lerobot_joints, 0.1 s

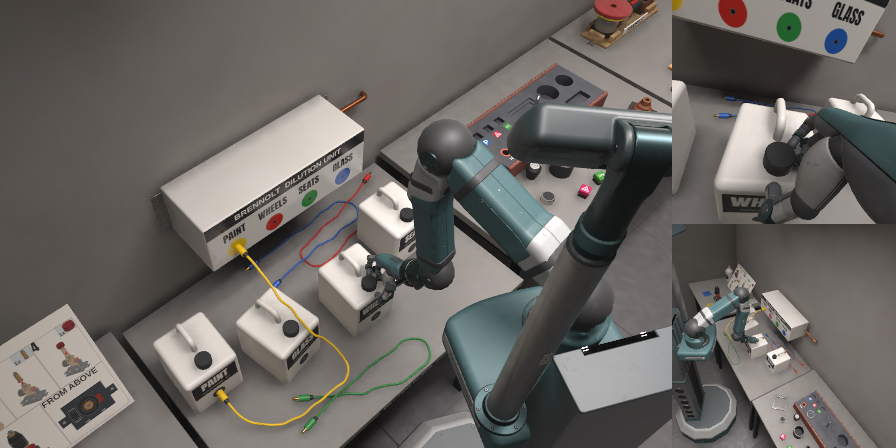R joints -32 58 134 -56 38, 396 250 156, -2 42 -91, 100 4 -1, 32, tips 16 14 109, 16 80 109, 7 44 74. Torso joints 824. Base. Camera -373 544 1469, 59 -16 -79, -25 -97 0
{"j1.pos": -32.1, "j2.pos": 58.5, "j3.pos": 133.9, "j4.pos": -55.8, "j5.pos": 38.2, "grip.pos": 34, "thumb_x.pos": 15.9, "thumb_y.pos": 14.5, "thumb_z.pos": 108.6, "index_x.pos": 15.6, "index_y.pos": 79.9, "index_z.pos": 109.3, "middle_x.pos": 6.6, "middle_y.pos": 43.9, "middle_z.pos": 73.6, "t1.pos": 823.8, "forward.pos": 0.0, "left.pos": 0.0, "turn_left.pos": 0.0}

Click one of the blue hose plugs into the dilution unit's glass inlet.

{"j1.pos": -31.5, "j2.pos": 56.8, "j3.pos": 135.1, "j4.pos": -55.4, "j5.pos": 37.9, "grip.pos": 35, "thumb_x.pos": 15.4, "thumb_y.pos": 14.3, "thumb_z.pos": 108.9, "index_x.pos": 15.4, "index_y.pos": 80.0, "index_z.pos": 109.6, "middle_x.pos": 6.6, "middle_y.pos": 44.0, "middle_z.pos": 73.6, "t1.pos": 823.9, "forward.pos": 0.1, "left.pos": 0.0, "turn_left.pos": 0.0}
